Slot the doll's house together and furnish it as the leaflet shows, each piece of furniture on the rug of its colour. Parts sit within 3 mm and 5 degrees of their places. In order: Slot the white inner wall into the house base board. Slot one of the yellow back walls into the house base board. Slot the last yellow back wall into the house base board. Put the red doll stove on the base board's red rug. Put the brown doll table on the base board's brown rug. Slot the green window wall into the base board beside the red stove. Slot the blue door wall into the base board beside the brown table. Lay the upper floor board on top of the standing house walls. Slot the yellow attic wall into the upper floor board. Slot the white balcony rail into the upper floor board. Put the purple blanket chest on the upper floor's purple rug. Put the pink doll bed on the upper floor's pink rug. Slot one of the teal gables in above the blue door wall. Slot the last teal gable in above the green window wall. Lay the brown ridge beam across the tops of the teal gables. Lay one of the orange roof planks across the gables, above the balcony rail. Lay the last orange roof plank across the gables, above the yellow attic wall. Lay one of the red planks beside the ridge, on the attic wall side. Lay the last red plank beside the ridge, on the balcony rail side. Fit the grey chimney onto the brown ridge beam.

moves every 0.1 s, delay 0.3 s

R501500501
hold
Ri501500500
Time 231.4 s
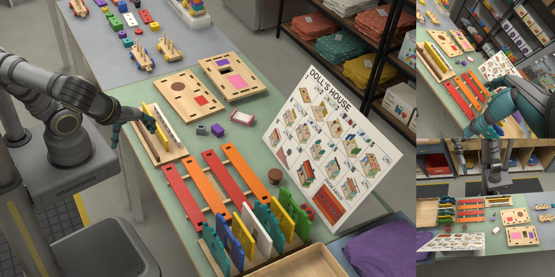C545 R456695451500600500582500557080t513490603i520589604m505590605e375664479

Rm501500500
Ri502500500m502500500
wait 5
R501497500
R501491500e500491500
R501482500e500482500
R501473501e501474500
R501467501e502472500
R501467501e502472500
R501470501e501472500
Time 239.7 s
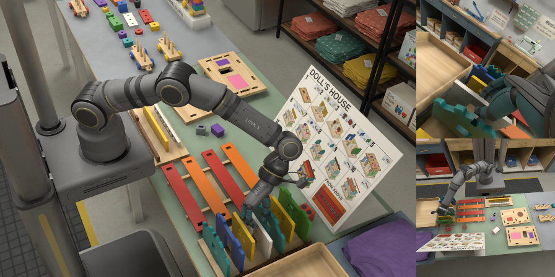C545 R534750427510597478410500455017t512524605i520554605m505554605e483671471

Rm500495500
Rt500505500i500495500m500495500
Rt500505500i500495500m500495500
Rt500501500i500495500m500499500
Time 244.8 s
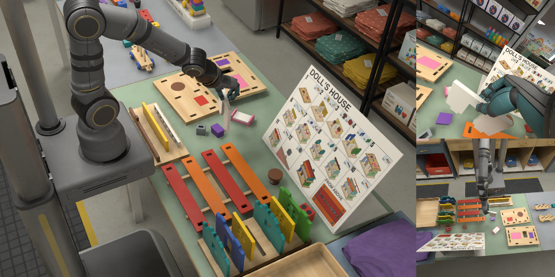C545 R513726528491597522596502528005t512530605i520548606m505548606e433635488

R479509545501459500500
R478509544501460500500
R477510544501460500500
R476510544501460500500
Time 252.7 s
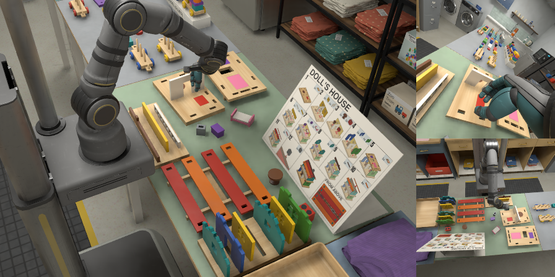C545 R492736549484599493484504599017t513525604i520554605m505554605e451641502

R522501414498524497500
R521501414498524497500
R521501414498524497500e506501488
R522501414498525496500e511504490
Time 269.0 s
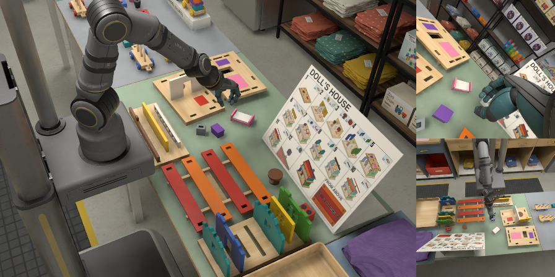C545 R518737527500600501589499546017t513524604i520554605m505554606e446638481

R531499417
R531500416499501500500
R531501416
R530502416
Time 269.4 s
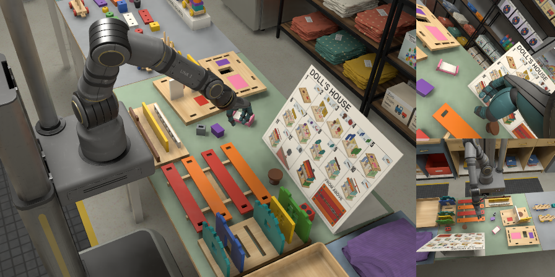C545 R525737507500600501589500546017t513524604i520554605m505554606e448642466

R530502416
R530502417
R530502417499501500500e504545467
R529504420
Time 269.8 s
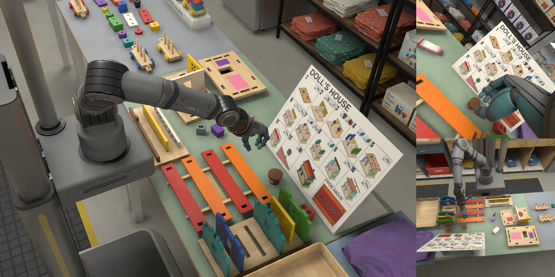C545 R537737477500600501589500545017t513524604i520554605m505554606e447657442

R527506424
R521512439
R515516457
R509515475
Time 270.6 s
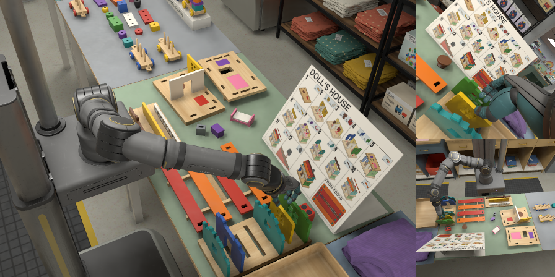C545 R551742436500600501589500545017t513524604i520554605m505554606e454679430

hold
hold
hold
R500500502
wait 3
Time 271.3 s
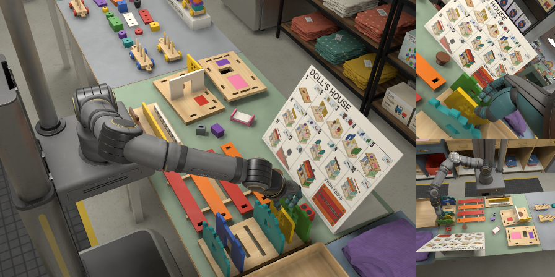C545 R551743436500600500590500545017t513524604i520554605m505554606e454679430

R500507501
R500514501
R500519501
R500519501
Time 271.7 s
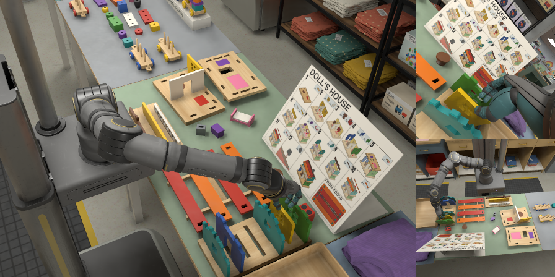C545 R551743436500600500590500545017t513524604i520554605m505554606e454679430

R501513502
hold
R500503501
Rt500502500i500497500m500496499
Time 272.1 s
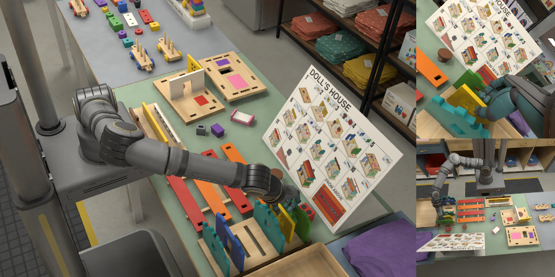C545 R551749436500600500590500544017t513524604i520554605m505554606e454681430

R500500500t500504500i500495500m500494499
Ri500495500m500494500
Rt500504500i500495500m500495500
Rt500503500i500495500m500495500
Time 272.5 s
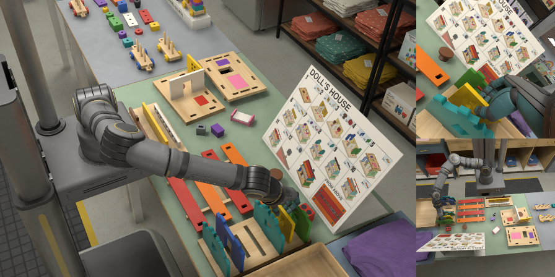C545 R551750436500600500590500545013t513526604i520552605m505551605e454682430

Rt500503500i500495500m500497500
Rt500499500m500499500
Rt500505499i499498499m500498499
Rt500506498
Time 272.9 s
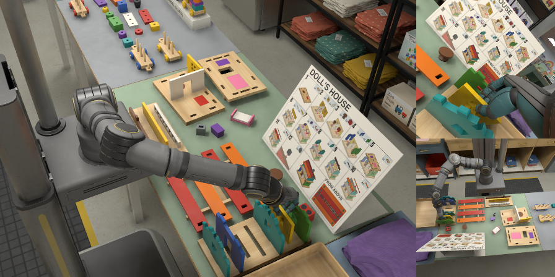C545 R551750436500600500590500545007t513528604i520547606m506547606e454682430

Rt501508498i499498499m500497499
hold
Ri499497499m499496498
hold
hold
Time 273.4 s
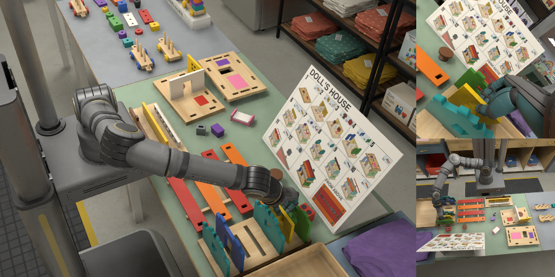C545 R551750436500600500590500545005t513529604i520547606m506547606e454682430

R500492501
R500483501
R500471502
R499462505
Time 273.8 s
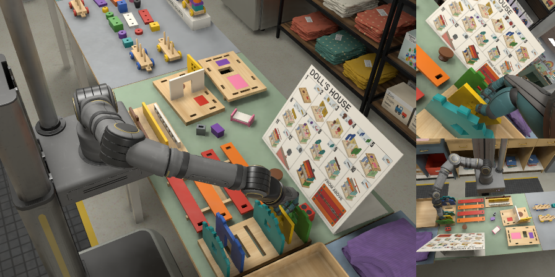C545 R551749436500600500590500545005t513529604i520547606m505546605e454681430

R496451516e490474507
R491445530e485467510
R485448547e482462513
R481457560500499500500e481459517
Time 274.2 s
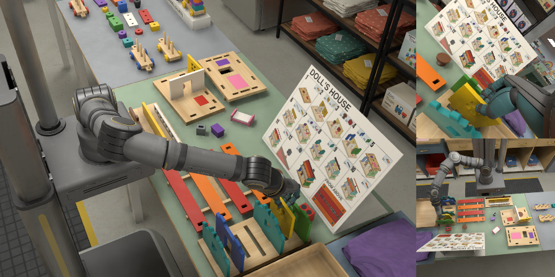C545 R551738438500600500590500545005t513529604i520547606m505546605e453676431

R478470570
R476481575501498501500
R475490578t499506498m500497499
R475496578
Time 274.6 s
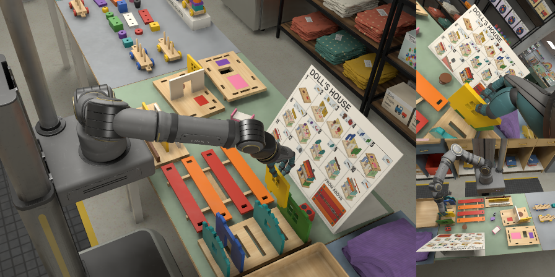C545 R546723454500600500589500545005t513529604i520547606m505546605e447663436

R475500579
R475503579501498500500
R474506578
R474508578e502477542
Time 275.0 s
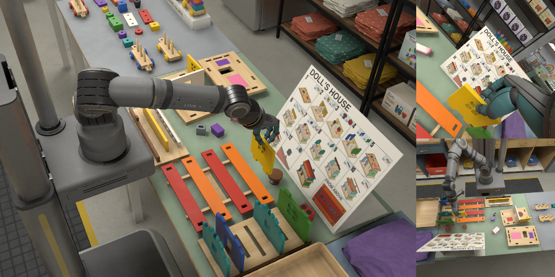C545 R539721476500600500589500546005t512529604i520547606m505547606e444654443

R475510577500499501500
R475511578500498501500
R475511578
R475510578501498500500
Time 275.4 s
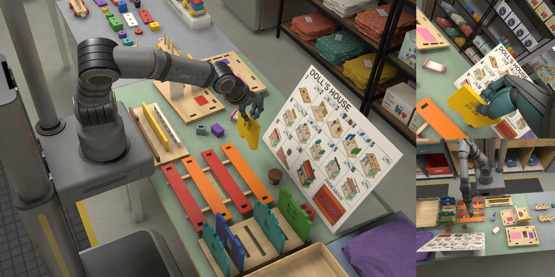C545 R529723505500600501588500547005t512529604i520547606m505547606e444643460

R476510576
R476509575e506497545
R476509576501498500500
R475509578
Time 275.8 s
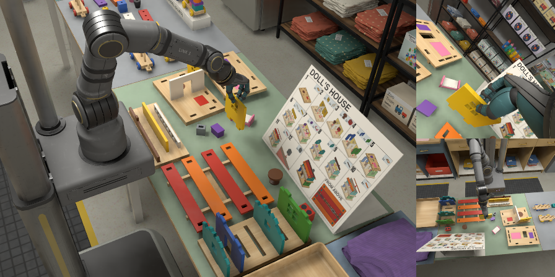C545 R522727527499600500587501549005t512529604i520547606m505547606e445639474

R474512579501498500500
R474516578
R476522572t501506499i500497499m500496498e527518538
R479527564501499499500e527521538
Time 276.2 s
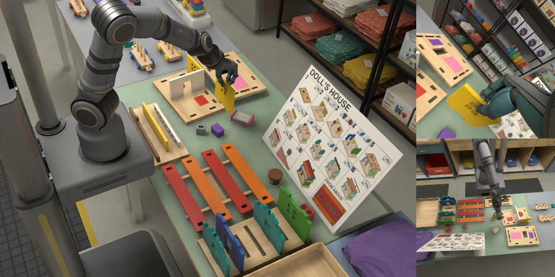C545 R514730554499600501586501550005t512529604i520547606m505547606e450639490

R485530547
R490529529
R495521514
hold
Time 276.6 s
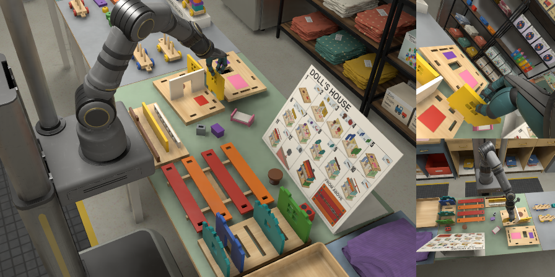C545 R507738576499600501586500551005t512529605i520547606m506547606e458645502

hold
hold
hold
hold
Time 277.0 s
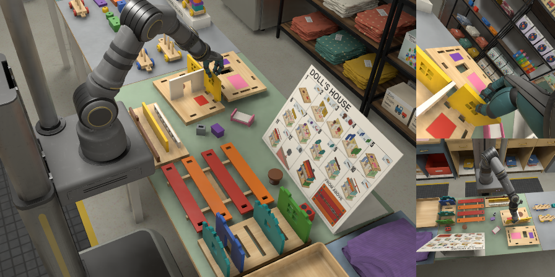C545 R506744579500600501586500551005t512529605i520547606m506547606e461648506

hold
hold
R500499498
hold
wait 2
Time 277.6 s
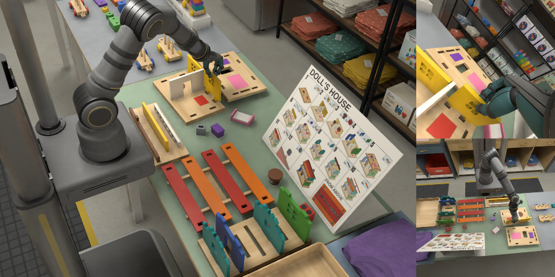C545 R506744579500600502586499551005t512529605i520547606m506547606e461648506

R500502502
R498504505499501500500
R497505507
R497505507
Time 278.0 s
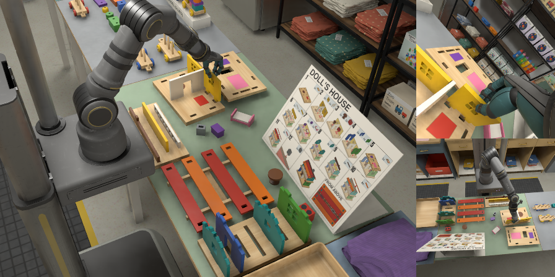C545 R506744579500600502586499551005t512529605i520547606m506547606e461648506

R497504504
hold
Rt502507498
hold
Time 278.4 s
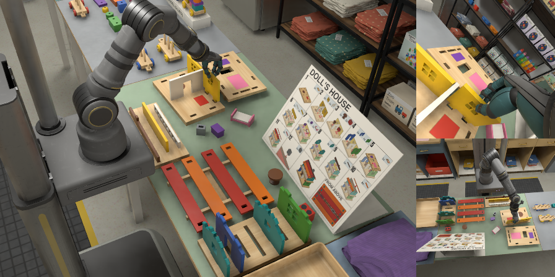C545 R505745581500600501586500550005t512529605i520547606m506547606e461649508

hold
R501499500499500501500
R501500500499499501500
R501502500
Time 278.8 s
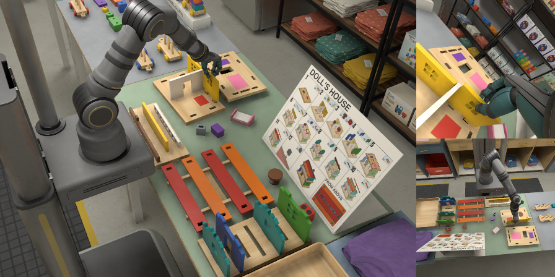C545 R504746581500600501586500550005t513529605i520547606m506546605e462649508

R500504499
R500504499
hold
hold
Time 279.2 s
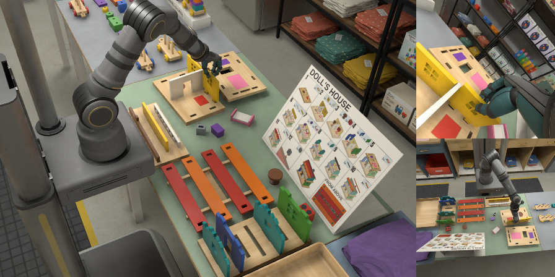C545 R504746581499600500586501551005t514529605i520547606m506546605e462650508

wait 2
R500500500
R501502500
R501504500
R501505499500499500500t500506498
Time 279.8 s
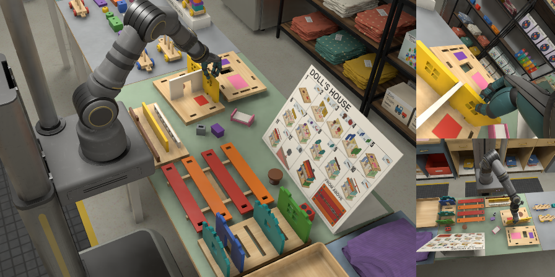C545 R504747581499600500586501551005t514529605i520547606m506546605e462650509

R500505499
R500505499
R500504499500499501500
hold
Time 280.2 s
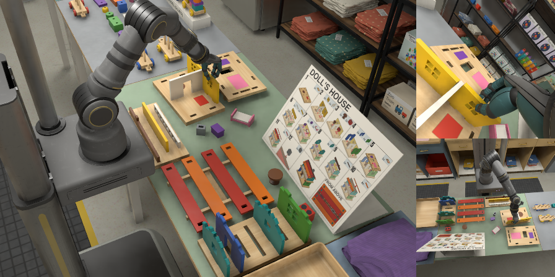C545 R504748581499600500586501552005t513529605i520547606m506546605e463651509

R501501499
hold
hold
hold
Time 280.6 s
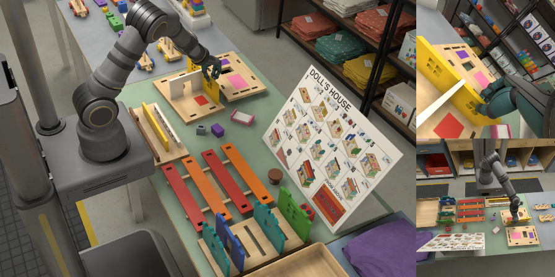C545 R504750581498600500585502553005t513529604i520547606m506546605e463651509

hold
R500501500
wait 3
Rt500503499i500499500m500499500
Rt500501500i500501500m500500501
Rt500499500m500501500
Rt500498500i500502500m500502500
R501500499t500498500i500502500m500502499
Rt500497500i500503500m500503500
Rt500497500i500506500m500506500
Rt500499500
hold
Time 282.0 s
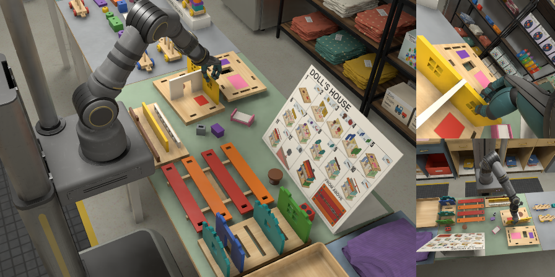C545 R504750582498600500585502553009t513526605i520549606m506548606e463652510

hold
hold
hold
R501488499
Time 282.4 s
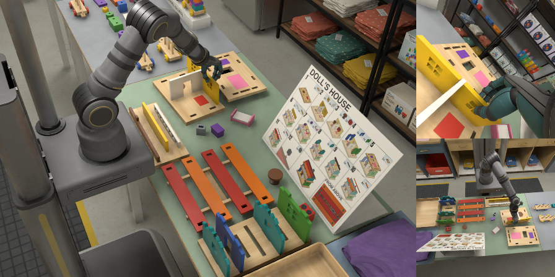C545 R504750581498600500585502553017t513525605i520554606m506554606e464651510

R502478495500502499500
R511475479500507499500
R520480460499513499500t500498500i500501500m500502500
R530490443500519500500t500493500i500507500m500507500
R535498432500523500500t500487500i500512500m500513500
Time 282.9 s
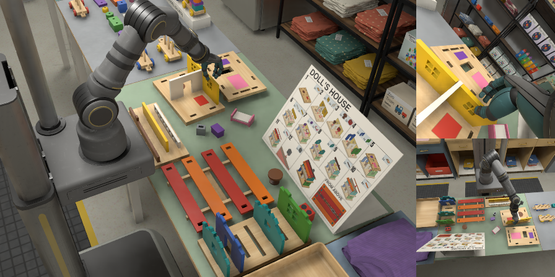C545 R505746581499600500586501552017t513525605i520555606m506554606e463650508

R538504427500525500500t500483500i500516500m500516500e496493480
R538507425499526500500
R538508425499526500500
R538508424499526500500
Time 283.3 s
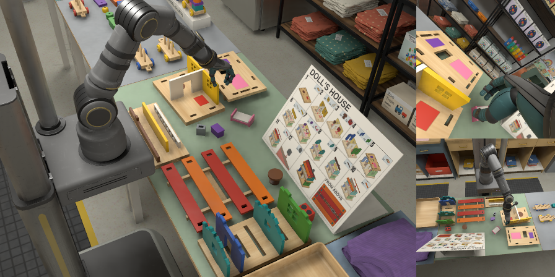C545 R515743560499600500596501530039t513514605i520565606m506566606e458645501

R538508424500525500500
R539508424500525500500
R539508425500525500500
R539508425499526499500
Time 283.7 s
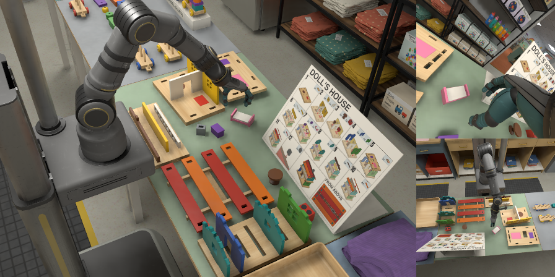C545 R526746539499600500600501505053t513506605i520572606m506572606e459644497

R538508425499526499500e519511484
R538508425499526499500
R538508424500526500500
R538508424500525500500
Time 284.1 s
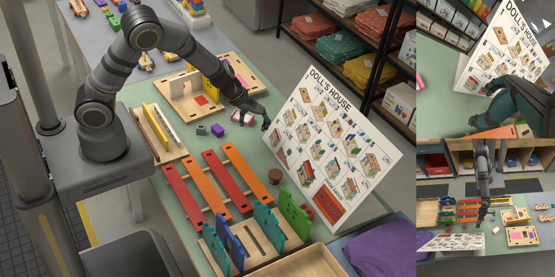C545 R539748515499600500597501476053t513506605i520572606m506572606e462646493

R538508425500525499500
R538508425499525499500
R538508425499525499500e527531477
R538509426499525499500e527536475
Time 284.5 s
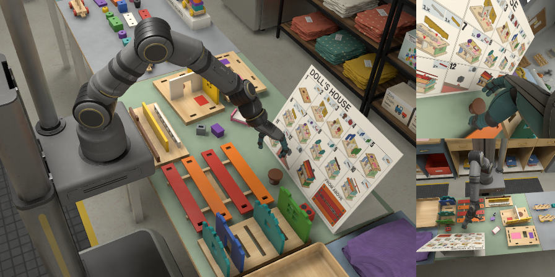C545 R552751487499600500585501447053t513506605i520572606m506572606e472653485

R536511429500524499500
R532514435500522499500
R524517450500517500500
R516519467499511500500
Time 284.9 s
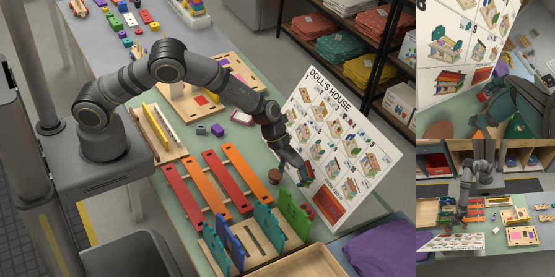C545 R563754466499600500569500428053t513506605i520572606m506572606e478660480

R509514482499506500500
hold
R502503498500501499500
hold
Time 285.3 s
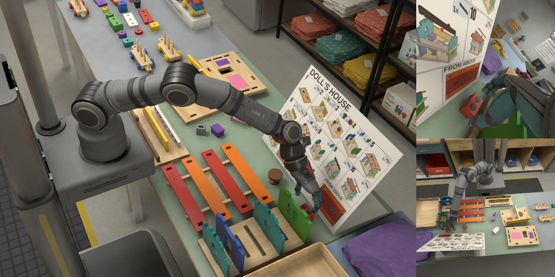C545 R571760450499600500554501416053t513506605i520572606m506572606e486675474

hold
hold
R500499500
hold
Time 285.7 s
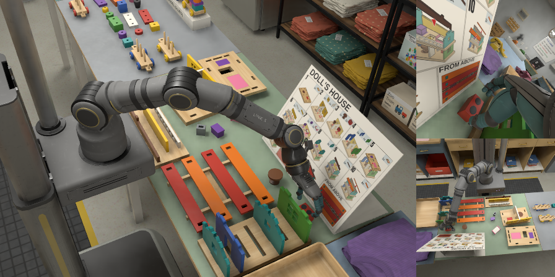C545 R572761449500600500553500415053t513506605i520572606m506572606e486676474

R500498500
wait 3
R499507501
R499515500
R499521500
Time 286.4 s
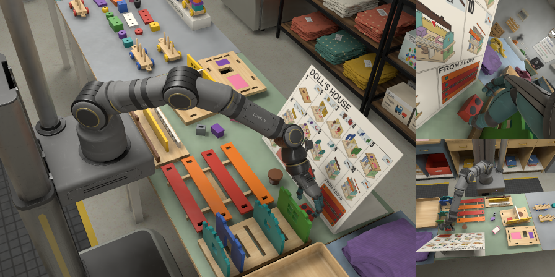C545 R572761449500600500553500415053t513506605i520572606m506572606e486676474

R500521500
R500515500
hold
hold
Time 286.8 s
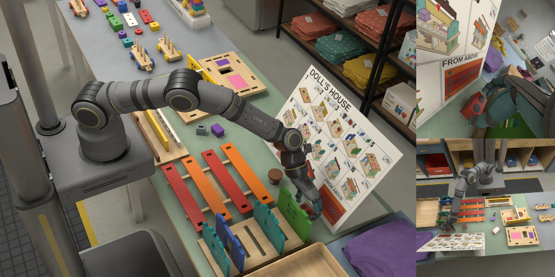C545 R571765449500600500553500415053t513506605i520572606m506572606e487678474

R500500500t500503500i500498500m500497500
Rt500505500i500496500m500495500
Rm500495500
Rt500504500i500496500m500494500
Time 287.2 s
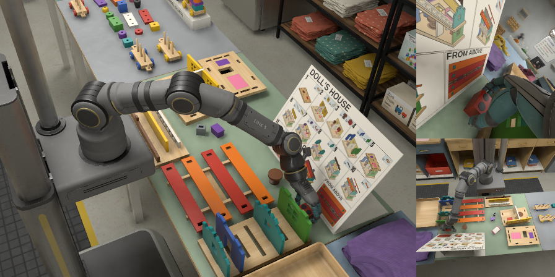C545 R571768449500600500553500415053t513506605i520572606m506572606e488680474

Rt500504500i500495500m500494500
Rt500504500i500495500m500494500
Rt500499500i500494500m500500499
Rt500501499i499499499m500498499
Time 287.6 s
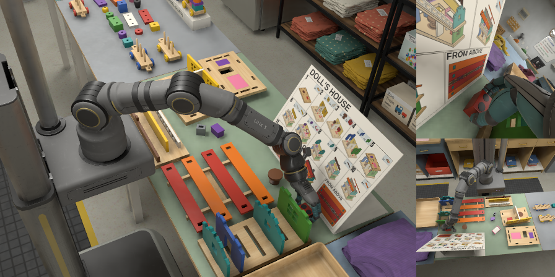C545 R571768449500600500553500415042t513511605i520567606m506565606e488680474

Rt500506499i499498499m499497499
Rt501511499i499497499m499495499
hold
Ri500496500m500495499
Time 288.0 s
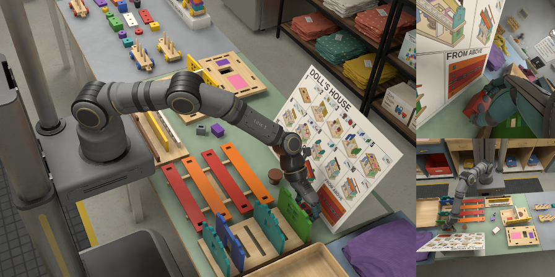C545 R571768449500600500553500415041t513510604i520564605m506564605e488680474

Rt500508499
hold
hold
R499489501
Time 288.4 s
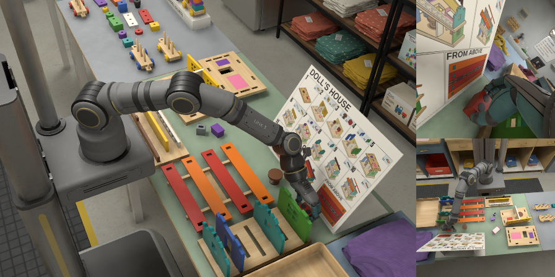C545 R571768449500600500553500415040t513511604i520564605m505564605e488680474

R497477505
R490465517
R481460532e483459511
R471464549e479455519
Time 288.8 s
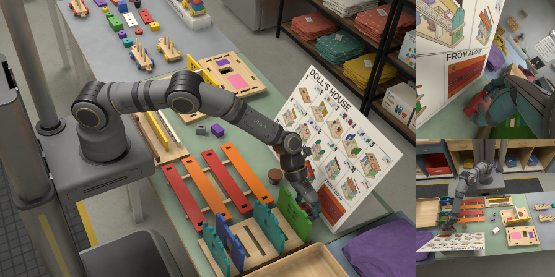C545 R571765450500600500553500415040t513511604i520564605m505563605e487678474

R464473561e477457524
R459484568
R457491571
R455497572
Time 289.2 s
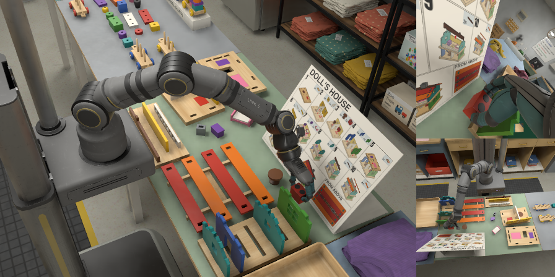C545 R565755460500600500553500415040t513511604i520564605m505563605e483668478

R455501573500500501500
R455503573e486488527
R455503573
R456503572
